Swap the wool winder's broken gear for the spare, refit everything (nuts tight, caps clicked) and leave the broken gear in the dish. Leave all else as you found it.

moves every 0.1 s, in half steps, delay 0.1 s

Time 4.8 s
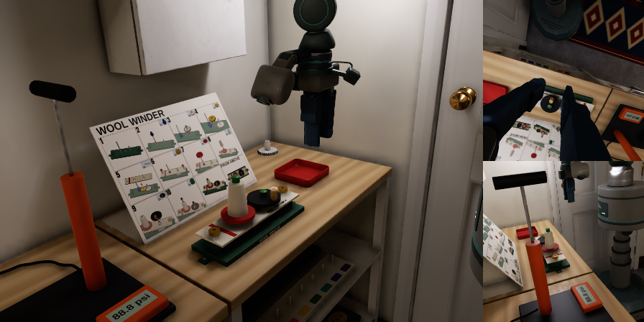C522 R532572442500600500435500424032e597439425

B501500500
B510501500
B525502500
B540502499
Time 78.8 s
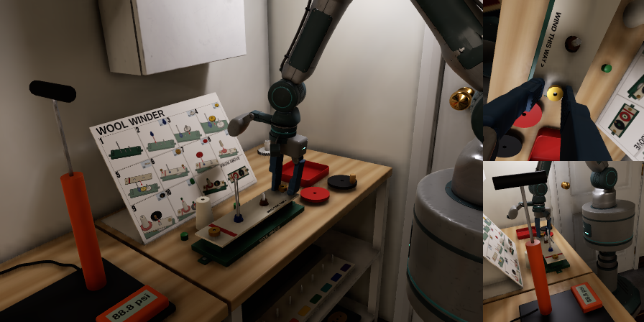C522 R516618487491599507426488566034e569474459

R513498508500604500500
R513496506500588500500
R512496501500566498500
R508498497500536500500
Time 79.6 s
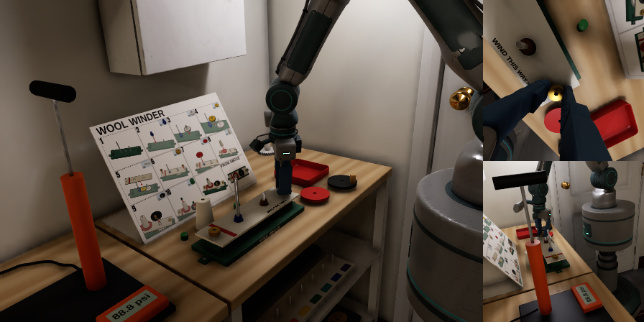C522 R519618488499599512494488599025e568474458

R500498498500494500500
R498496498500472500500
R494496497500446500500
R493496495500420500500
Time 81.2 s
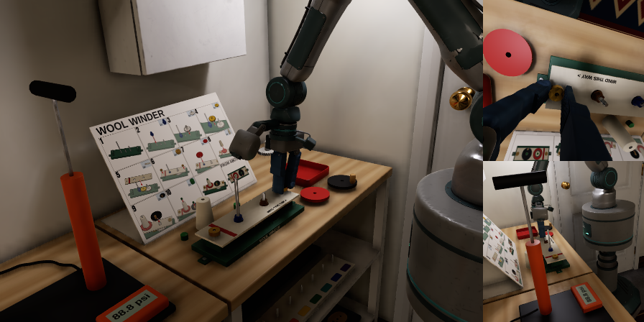C522 R517618482492599491437488423023e569474462

R519498496500376500500
R518498500502376498500
R518498502502376498500
R517498506502376498500
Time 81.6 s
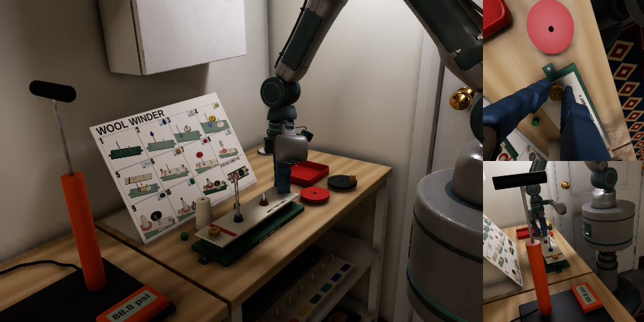C522 R520618481502599488520488403023e568476463

R515498508500376498500
R513498512502378498500
R511498511502398498500
R507498509502422500500
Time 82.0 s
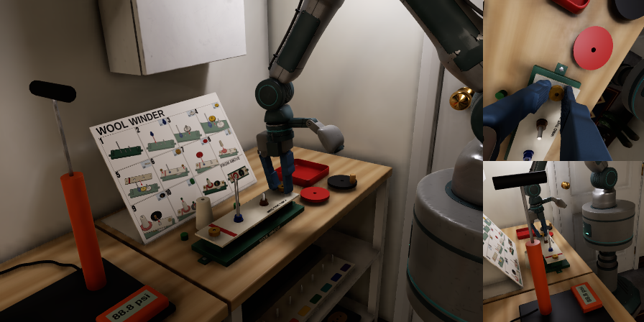C522 R522618483510599494587488453023e566477462

R505496507502454500500
R503494504
R504492502
hold
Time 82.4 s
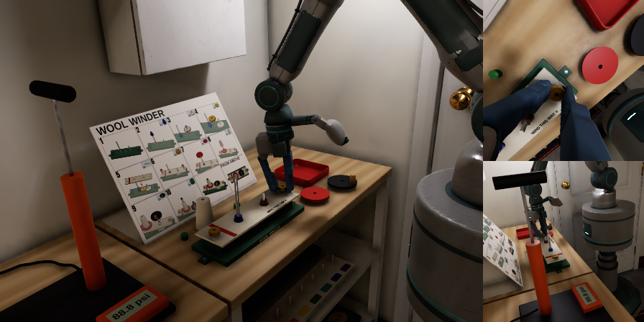C522 R522618483512599497597488479023e566476461

hold
hold
R502490500
R502484500
R502472500
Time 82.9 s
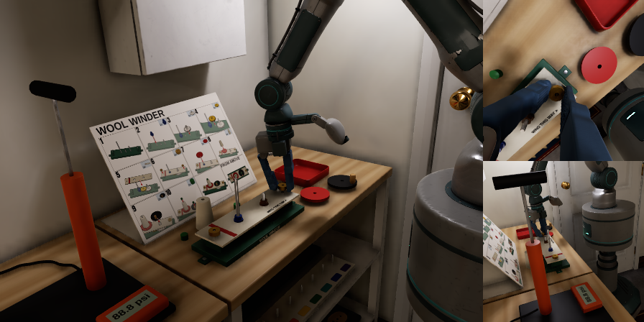C522 R522617483512599497597488479023e566476460

R502466502500504500500
R503468508500516500500
R500478516500532500500
R499492524498548500500
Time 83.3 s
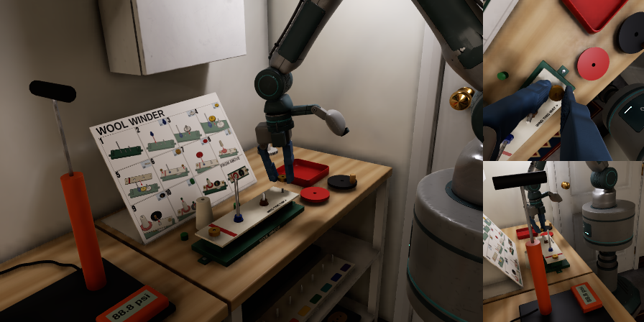C522 R523611485511599497595488472023e569473459

R499502528498562500500
R501506528500570500500
R501506528500572502500
R501510524500572502500
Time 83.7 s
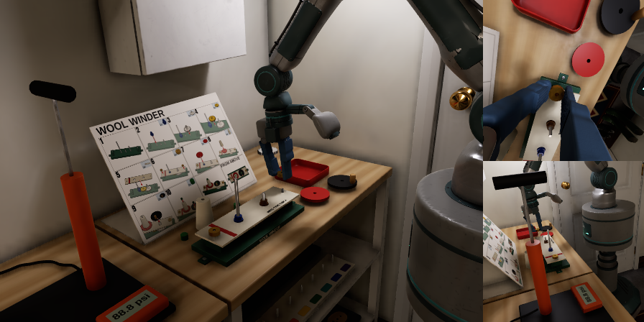C522 R522612490509599492573488433023e569475463

R499512524500572502500
R497514522500574502500
R499514522500574502500
R500516520500574502500
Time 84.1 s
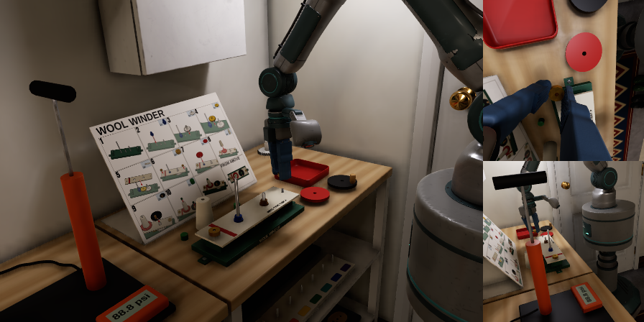C522 R521615495503599488530488405023e570477468

R500518520500574500500
R500522518500574500500
R498526516502572502500
R499530512502568502500
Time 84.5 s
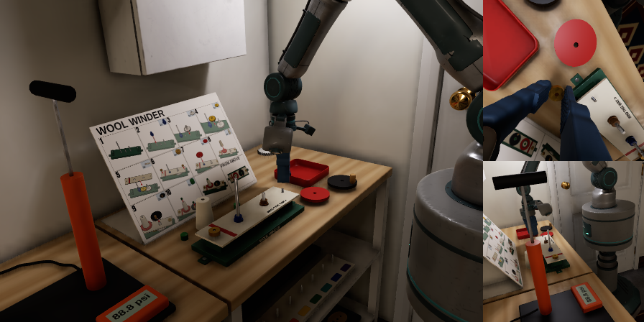C522 R521620499497599488477488403023e569479472

R501534508500560502500
R501538506500538502500
R502538502
R500528500
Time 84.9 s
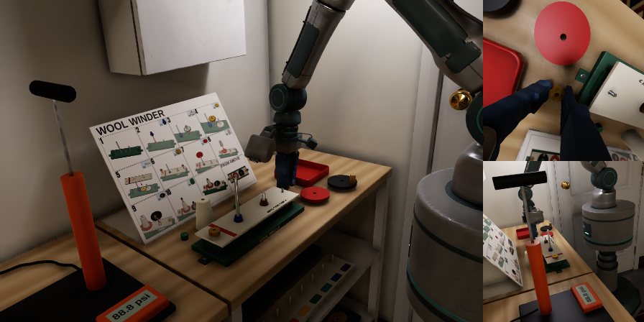C522 R521628501493599490445488417023e567482476

R500516498
R502506498
hold
hold
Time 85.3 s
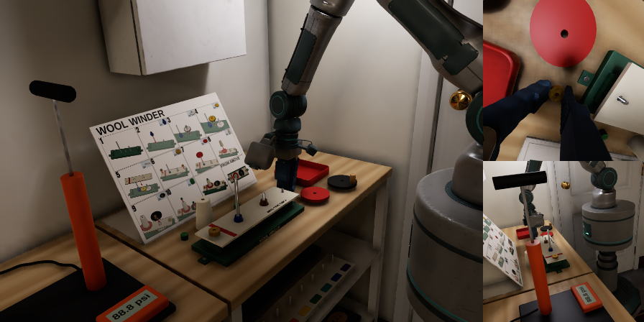C522 R521631501492599490446488417023e565485477

R502500500500502498511
hold
hold
hold
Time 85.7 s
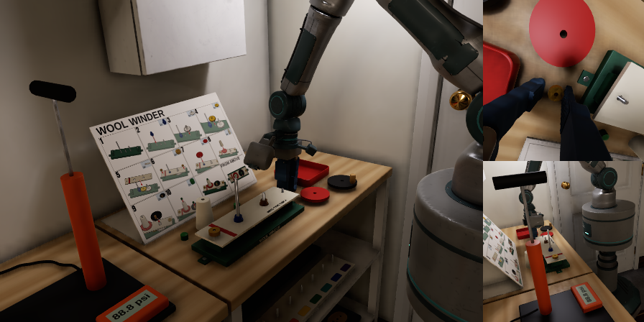C522 R521631501493599490445488418033e565485477

hold
R500498498
R500494496
R498490496
R498482496
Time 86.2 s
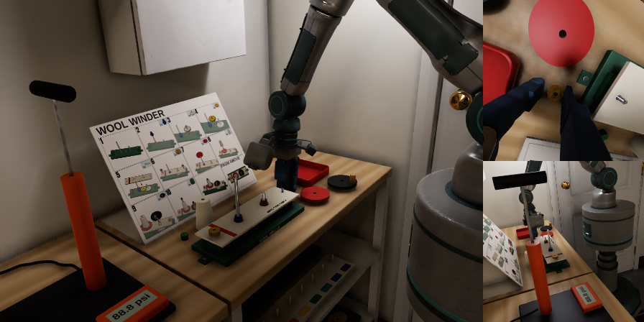C522 R520631501494599490445488417034e565485477

R498474498
R500462496500502500500
R495440489500512500500
R488420480500524502500
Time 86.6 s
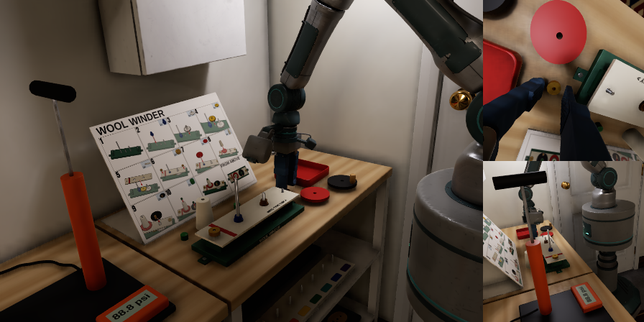C522 R520625500493599491444488418034e567482475

R476412463500536502500
R466416448498544500500
R455426436498552500500
R450434432498558500500
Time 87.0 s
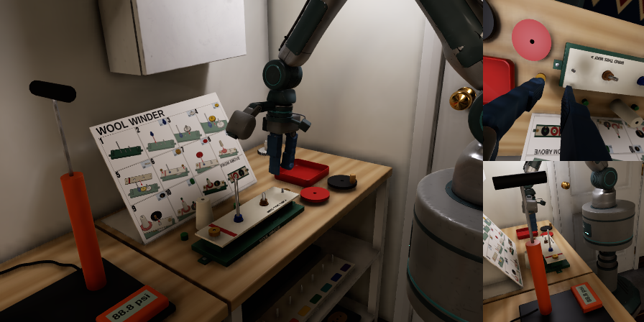C522 R514608492491599493424488436034e573473465

R449442425498562500500
R445448423500564502500
R443456421500566502500
R443460419498566502500
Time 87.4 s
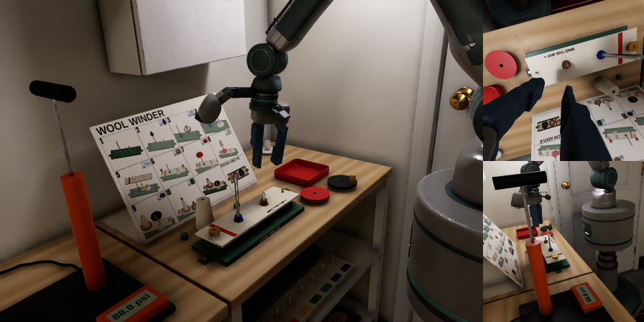C522 R503597477488599498404488475034e575468453

R444468417498566502500
R442472416498566502500
R442480414498564502500
R440486414500560502500
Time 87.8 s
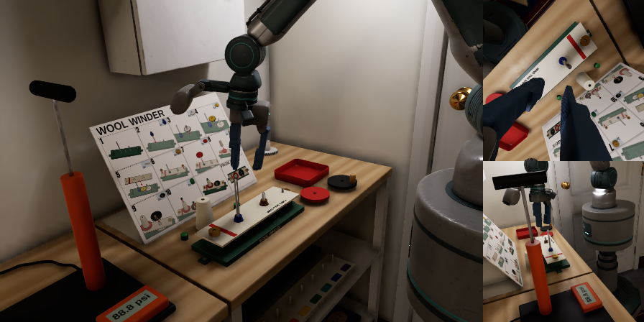C522 R490591460489599503403488522034e573468444

R442498414500554502500
R443514419500550502500
R456538434498542502500
R468556452498532502500
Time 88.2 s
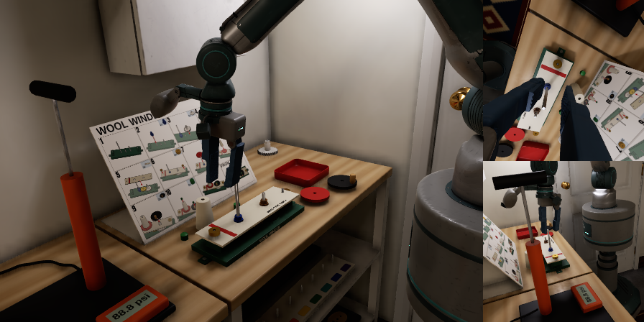C522 R478592443490599507418488556034e564473436

R485566476500518502500
R497566492
R502564500
R504562500
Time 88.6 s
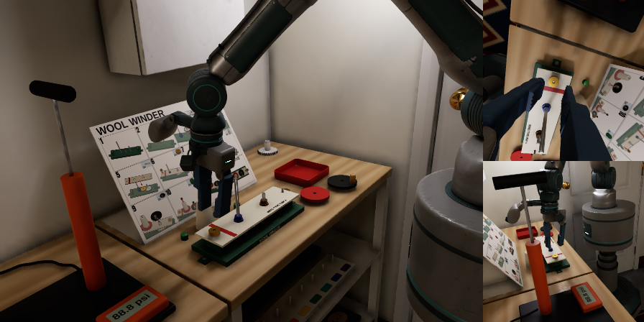C522 R474606438491599509425488565034e555480433

R504554500
R502544500
R502530500
R502518500
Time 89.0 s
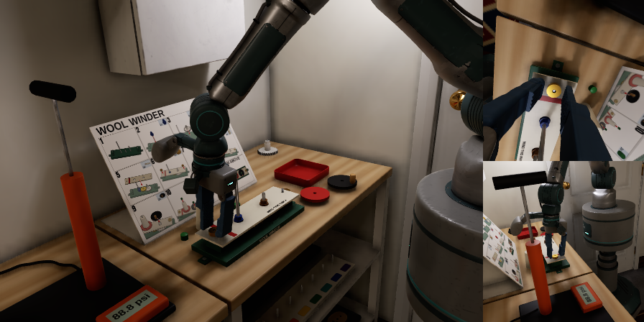C522 R474617439491599508425488565034e549485433

R506506499
R506500497498500500477
R506496497
R504496498500500500500
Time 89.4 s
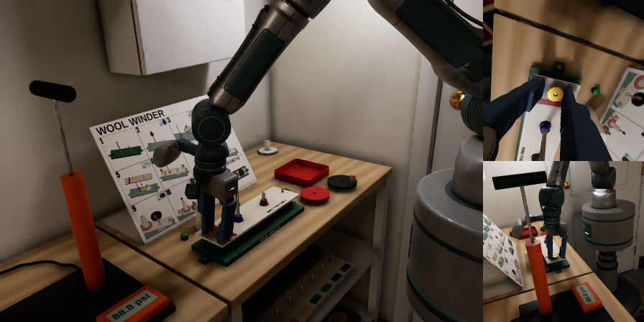C522 R475619438491599508425488565027e548486433

hold
R502496500
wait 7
R500494498500476500500
R498494496500446500500
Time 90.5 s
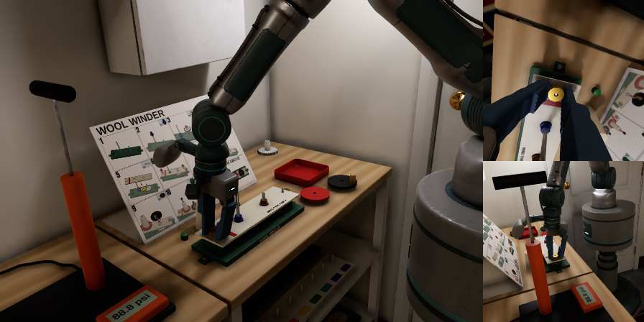C522 R475619438491599508425488565024e548486433

R497494492500416500500
R499494490500396500500
R501494488500384500500
R503494488500380500500
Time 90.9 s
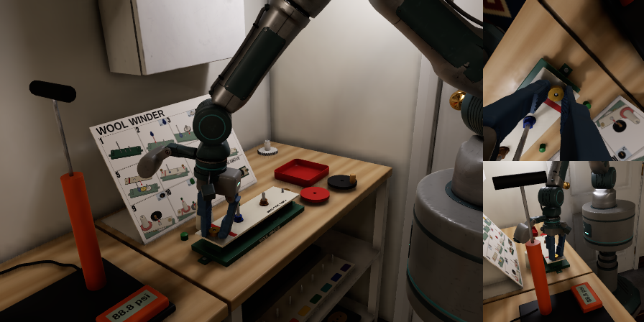C522 R474619436488599502402488518024e549486434

R505494489500380500500
R507494491500382500500
R511494493500380500500
R513494495500378500500
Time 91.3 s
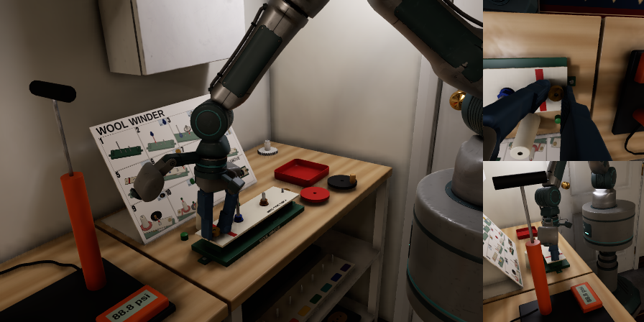C522 R475619434491599492422488439024e548486436

R512494497502376500500
R514494500502374500500
R514494504500374500500
R513494506500376500500
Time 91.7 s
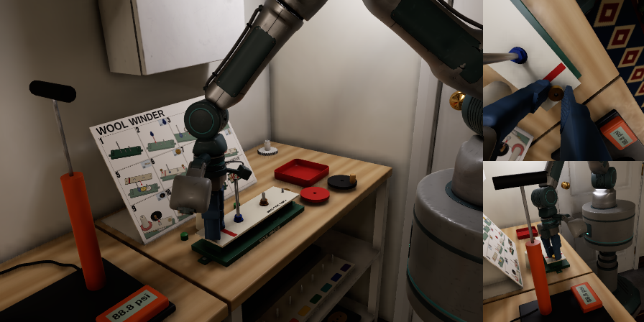C522 R478619432499599488497488401024e547488437

R511494509502376500500
R509496511502374500500
R507496513502374500500
R504496515502376500500
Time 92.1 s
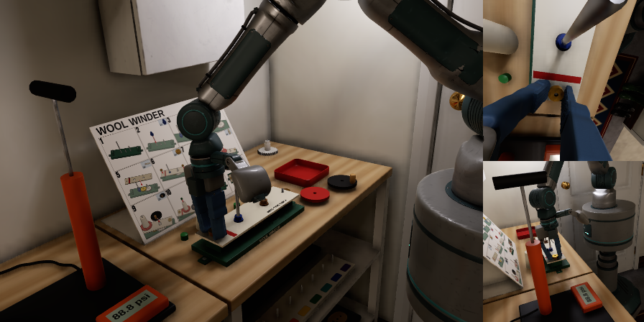C522 R480619434509599491575487435024e545490436

R500496514502376500500
R498496514502376502500
R494496513502374502500
R492496513502374502500
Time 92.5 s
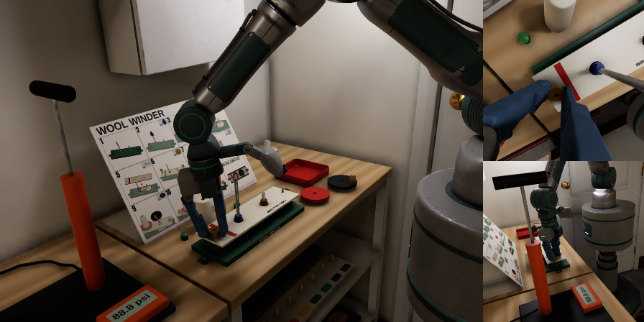C522 R481619436512599501598488516024e544491434

R491494511502376502500
R489494509502376502500
R489494505502392502500
R492494503502418502500
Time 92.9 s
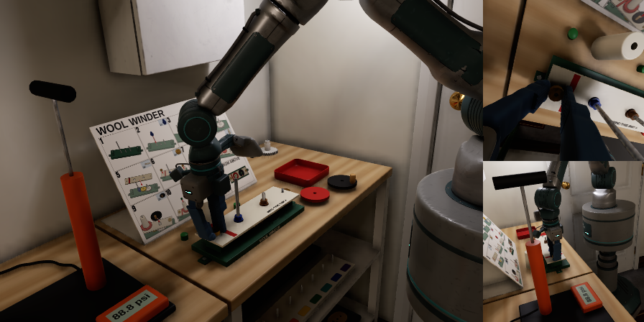C522 R479619439507599510549488586024e545490433

R494494501502452502500
R498494500502480502500
hold
hold
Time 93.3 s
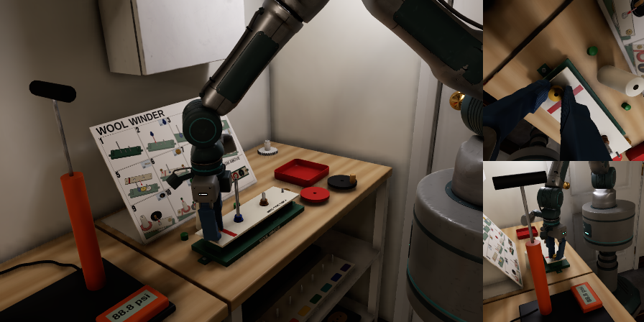C522 R478619439502599512511488599024e546488432

R500494500500500500510
hold
hold
hold
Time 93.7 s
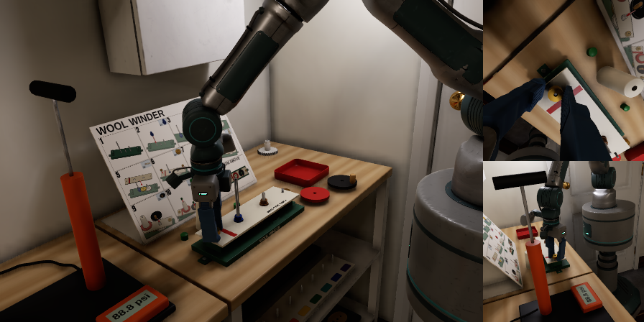C522 R478619439502599512511488599035e546488432

R504498498500508502500
R508498501500530502500
R512498501500558500500
R516498498500592498500
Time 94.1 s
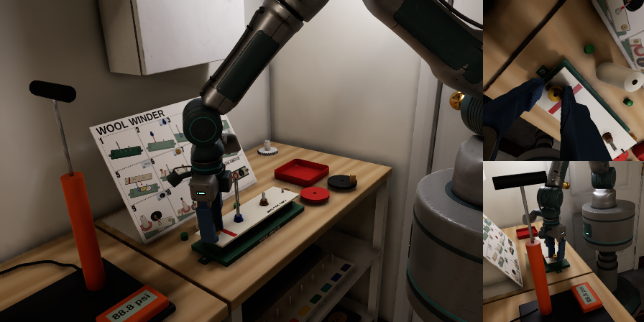C522 R478619439502599511524488596035e546488432

R517498494500614500500
R515498490498622500500
R512496487498624500500
R508496485498624500500
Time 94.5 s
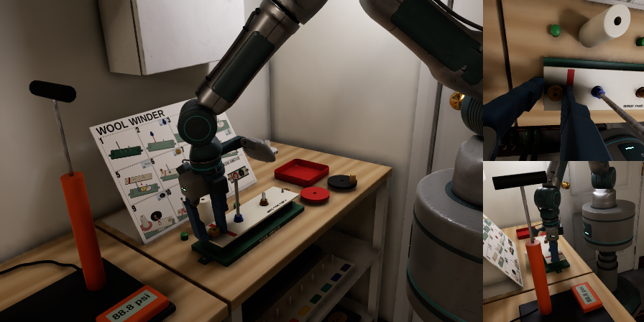C522 R481619438510599506586488550035e545489433

R506498483498624500500
R504498482498624500500
R498498484498624500500
R494496485498622500500
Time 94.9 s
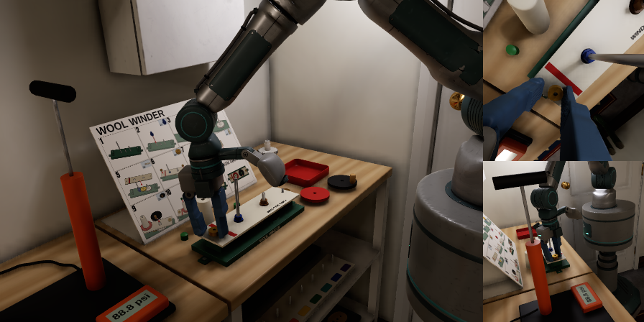C522 R481619434511599496593488465035e545490435

R491496489498622500500
R489496491498624502500
R487496494498624502500
R486496496498624502500
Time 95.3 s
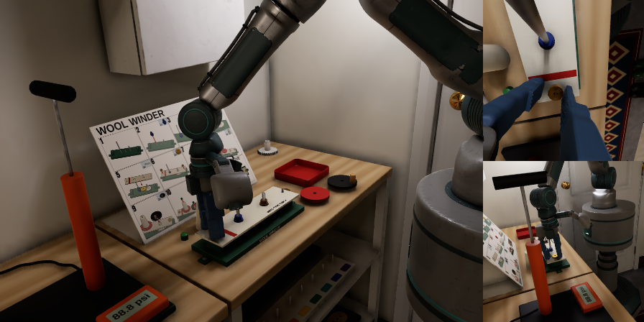C522 R479619432504599489531488406035e546489436

R486498500498622502500
R485498504500622502500
R487498507500622502500
R491496509500622502500
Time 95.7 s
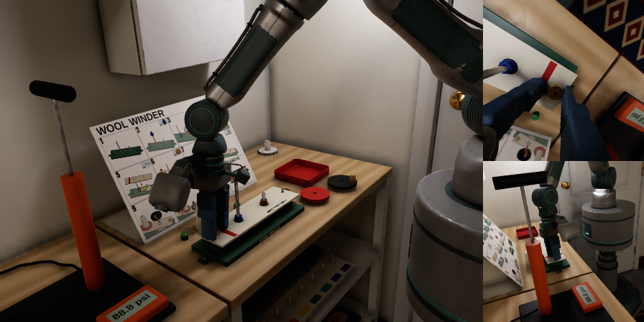C522 R475619433494599490447488416035e547487436

R494496513500620502500
R496496516500618502500
R496496516500618502500
R502496516500618502500
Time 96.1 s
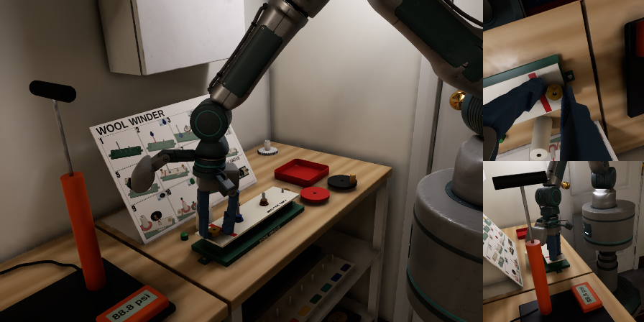C522 R474619435488599498402488484035e548486435

R506496515500618500500
R510496515500620500500
R510498513500620500500
R511498509502602500500
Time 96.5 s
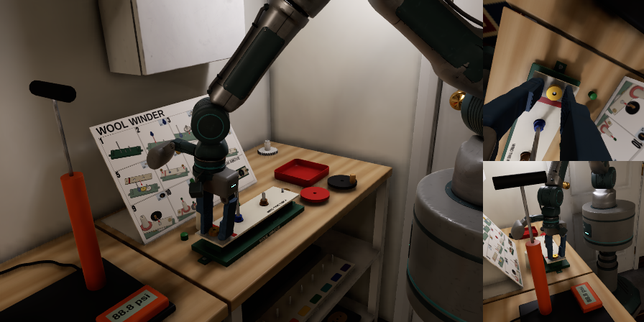C522 R475619439491599507424488564035e548486434

R511498505502576500500
R508496501502542500500
R506496497500516500474
hold
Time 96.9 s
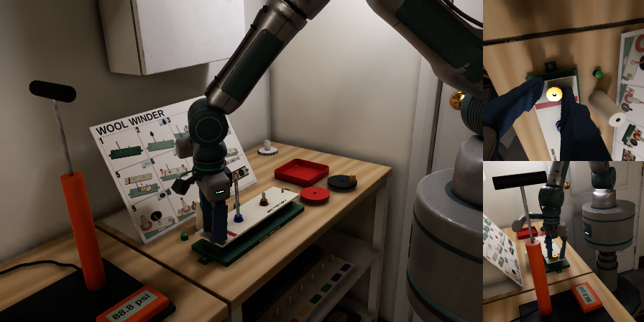C522 R476619439495599511461488591035e547487433

R504498498
hold
R502498500500496500500
R500498500500478500500
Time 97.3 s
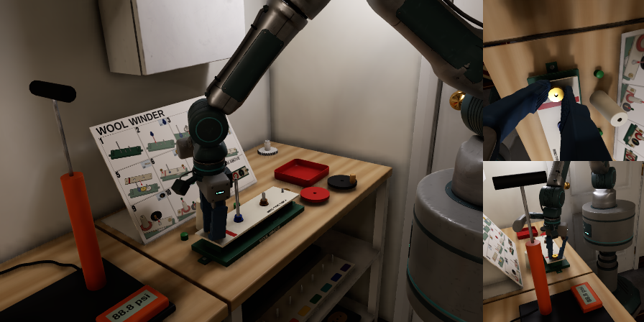C522 R476619439495599511461488591024e548487432

R498496498500452500500
R497496496500418500500
R495496493502392500500
R495496491502380500500
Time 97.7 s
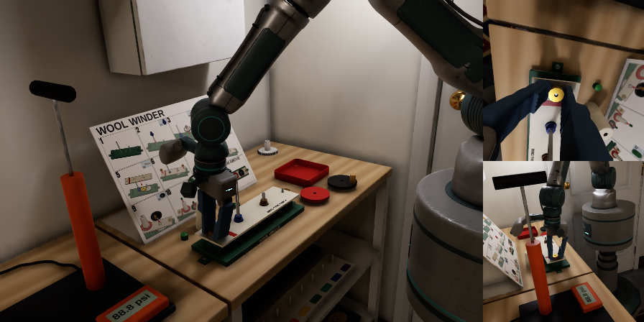C522 R475619438491599508427488567024e548486433

R497496490500380500500
R501496490500380500500
R501496490500380500500
R503496488500380500500
